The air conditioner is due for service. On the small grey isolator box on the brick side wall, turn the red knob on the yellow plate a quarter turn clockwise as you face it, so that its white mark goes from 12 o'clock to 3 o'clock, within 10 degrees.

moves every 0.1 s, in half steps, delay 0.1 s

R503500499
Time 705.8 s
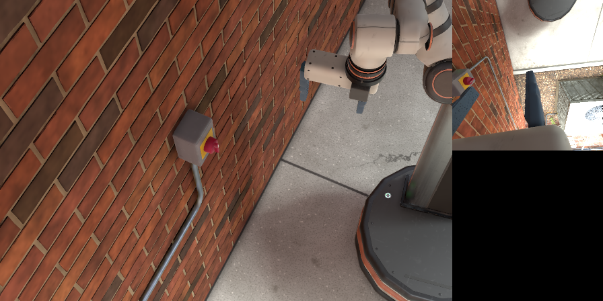C562 R545766411500600500595500470096e569732471

R501500498
R493504495504504501500
R481510495511510506500
R466516494517518511500
R454522492522524514500
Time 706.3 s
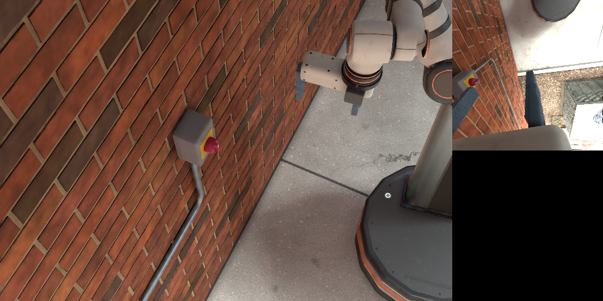C562 R541769410496600507593506463096e566731467

R441528492527528520500
R431534492531532526500
R424540494533534533500
R418544496535534538500
R416548497537532545500
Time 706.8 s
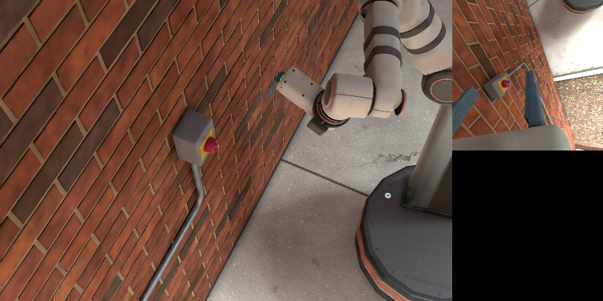C562 R521779409478589539571542444096e557730451

R414552497537528552500
R416554497535524557500
R422554499530518558500
R428556500528510559500
R434556502525504560500
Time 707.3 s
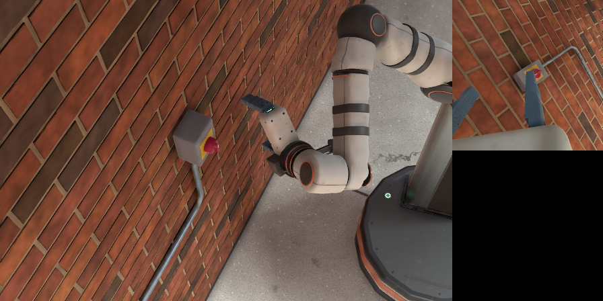C562 R498794408452554570526584453096e545740431

R442556500520496556500
R453556502515490552500
R463554504513486547500
R471550504509482539500
R477546505507482532500
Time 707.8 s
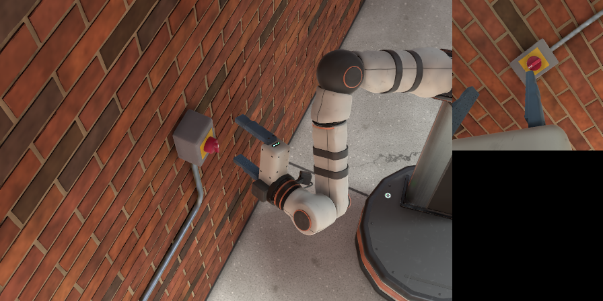C562 R485809409430515570486593466096e537757422

R483538505504484525500
R490530503502486518500
R497520503502488513500
R499512502502492507500
hold
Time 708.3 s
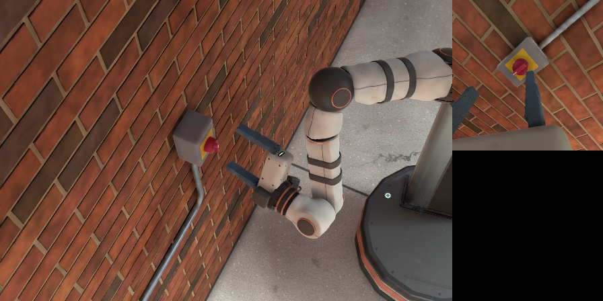C562 R482816409421500561474591467096e534765420

R502500501
hold
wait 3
R504498499
hold
R504498501
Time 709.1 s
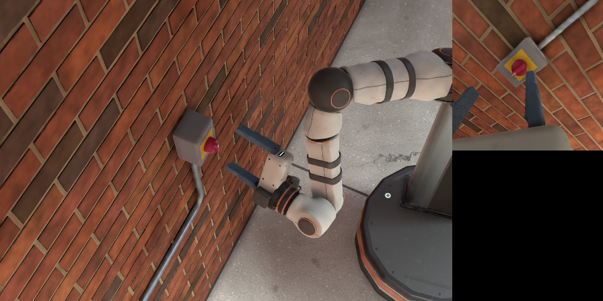C562 R482816409421500561475591467096e534765420

hold
hold
R488500510499494502460
R472500520499486502460
R465500526500482500460
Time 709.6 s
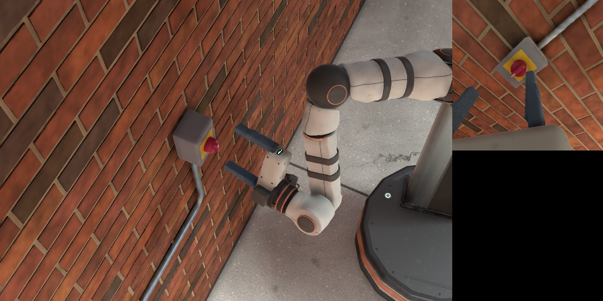C562 R479817411418500557476591465095e532768428

R465498528500482500500
R468496523499484502473
R476496515501488503500
R487496508501492503500
R494494504499496502460
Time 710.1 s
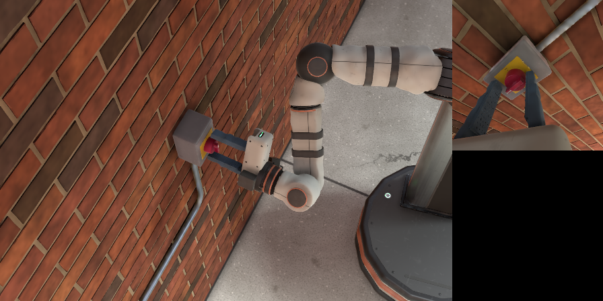C562 R471816417412501547481591463049e531781448

R499494504499500502460
R501496503500500500464
hold
hold
hold
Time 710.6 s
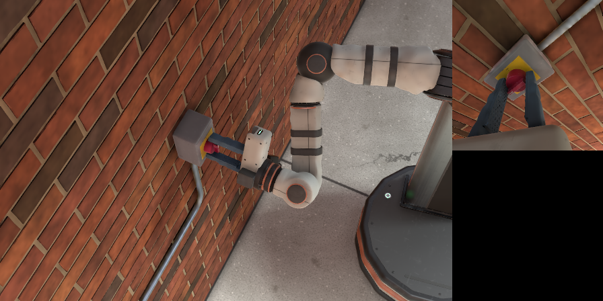C562 R471815417411500547481591462035e531783450

R502498501
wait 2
R500496500489500507500
R501494498476500513500
R499494497470500517500
R499494497466500518500
R499492497465500519500
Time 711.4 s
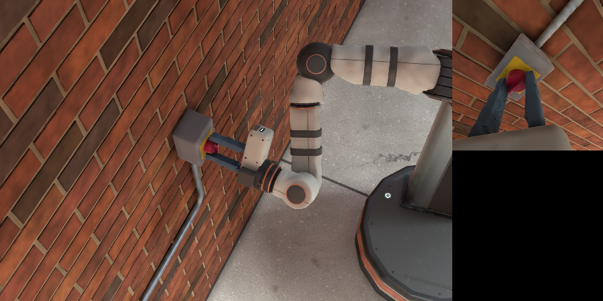C562 R470815416411500546472580447035e531782449

R499492497465500519500
R501492498465500519500
R500492500466500518500
R500492500466500518500
R500492500466500518500
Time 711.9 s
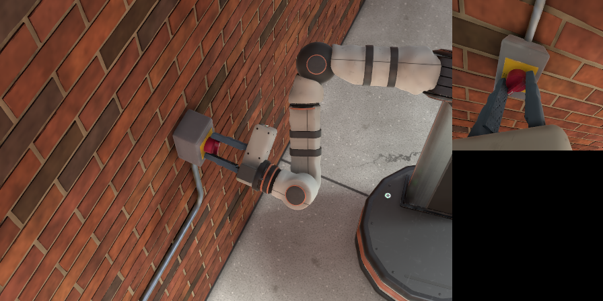C562 R470814416411500546461553425035e531782449

R500492500466500518500
R500492500465500519500
R500492500465500519500
R500492500466500518500
R502492501468500518500
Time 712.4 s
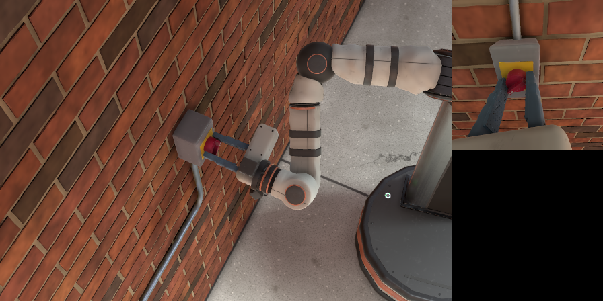C562 R469812415411500546455518413035e531781449

R501492503468500518500
R501492503466500518500
R501492503465500519500
R501492503465500519500
R501492503466500518500
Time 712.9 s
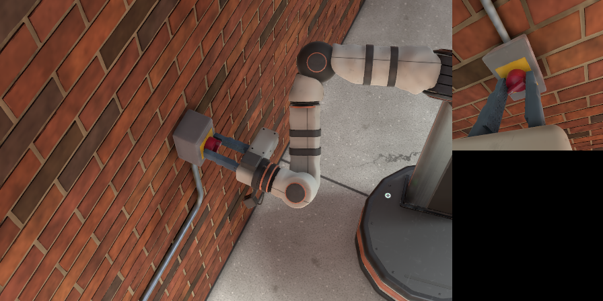C562 R469811415411500546455481413035e531783450

R501492503469500516500
R501494503474500514500
R501494503484502509500
hold
hold
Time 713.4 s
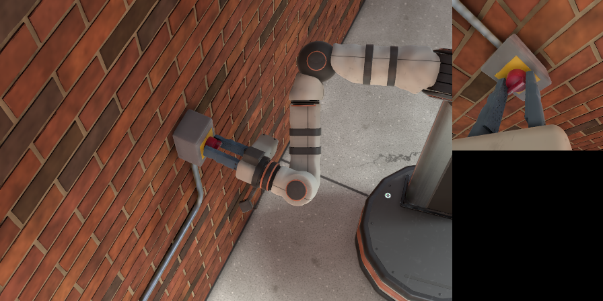C562 R470810415411500546458457420035e532785451

R500496500499500502540
R500496500499500502540
R499496497500500500540
R502496494500500500540
R510496491500500500521
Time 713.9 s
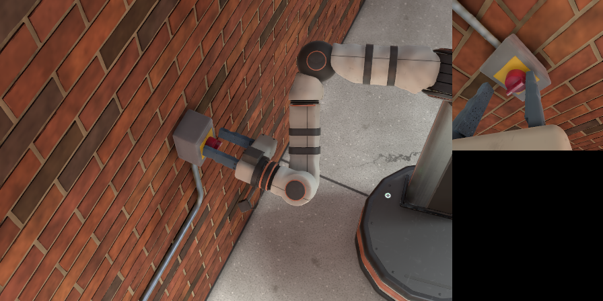C562 R469809415411500546458457420075e531783450

R517498489
R527498484495496492500
R537498473490488481500
R543490456487484476500
R543482441486482474500
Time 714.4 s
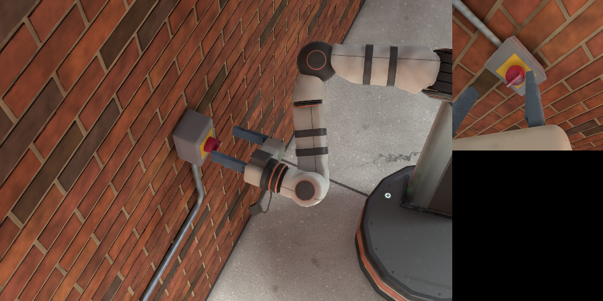C562 R476809410410511541458457420096e532787452

R538480435485482476500
R532482441488484479500
R517488464494490487500
hold
hold
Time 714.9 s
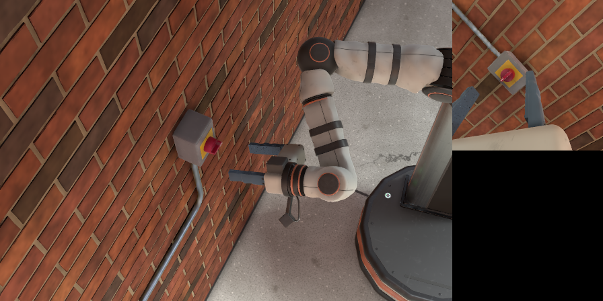C562 R483805397409531528461457419096e531777449

hold
hold
hold
hold
hold
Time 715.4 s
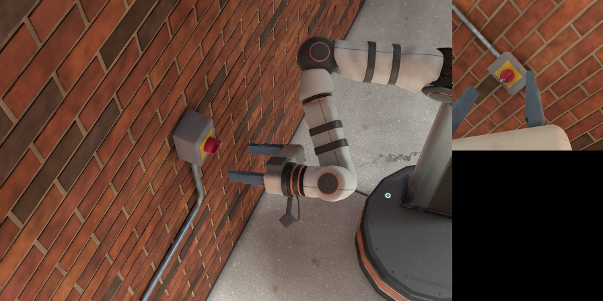C562 R483805397409531527461457419096e531778449

hold
hold
hold
hold
hold
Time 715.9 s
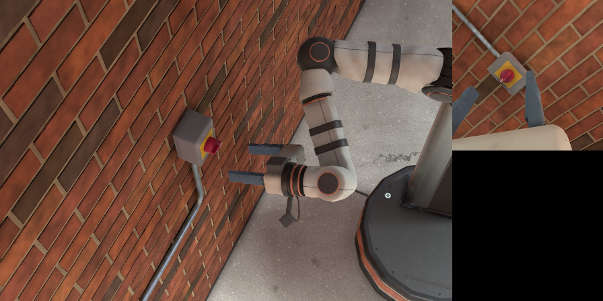C562 R483805397409531527461457419096e531778449

hold
hold
hold
hold
hold
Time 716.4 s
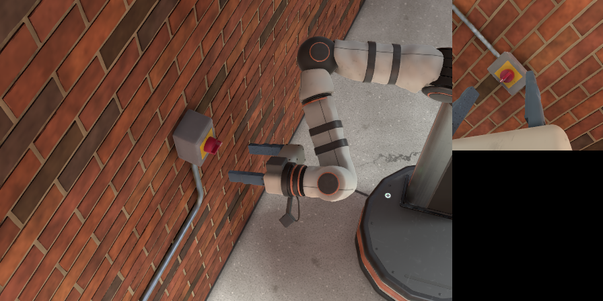C562 R483805397409531527461457419096e531778449

hold
hold
hold
hold
hold
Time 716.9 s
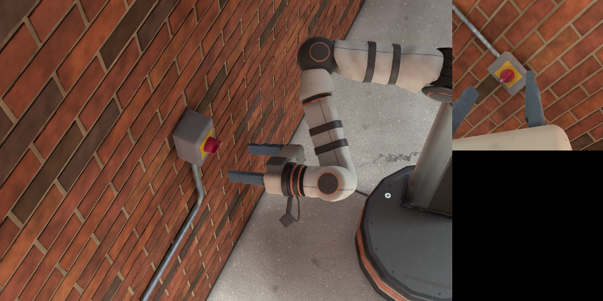C562 R483805397409531527461457419096e531778449

hold
hold
hold
hold
hold
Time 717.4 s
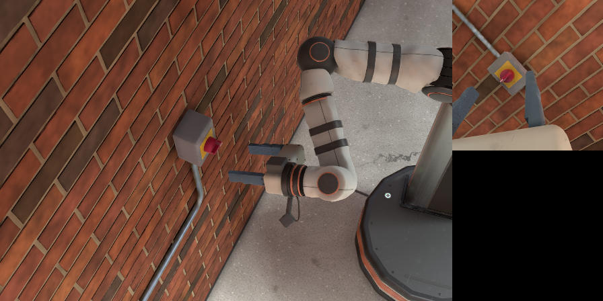C562 R483805397409531527461457419096e531778449

done
